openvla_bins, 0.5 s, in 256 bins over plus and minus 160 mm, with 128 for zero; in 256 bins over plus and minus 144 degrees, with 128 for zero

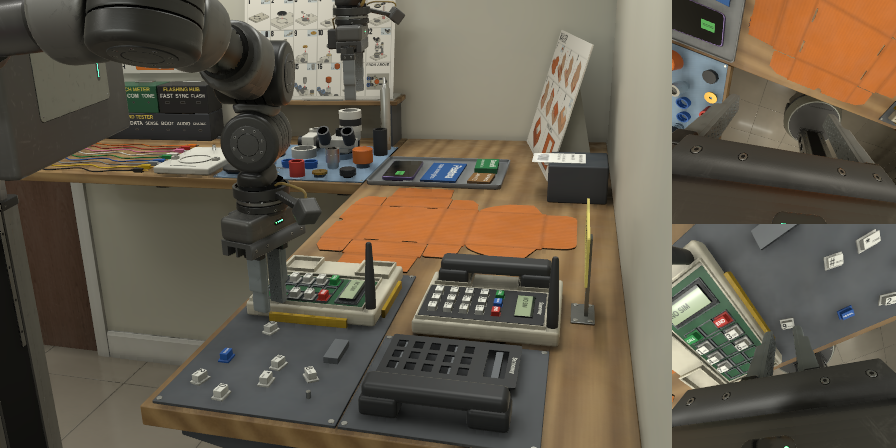R -85 94 970, 5 95 31, -54 29 -79, 24. L 36 -259 1446, 5 95 31, -15 32 -94, 110. Base. Camera 1240, -5 -95 -31

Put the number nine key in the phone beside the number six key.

127 135 126 128 129 128 56 128 128 128 128 128 128 255 128 128 128
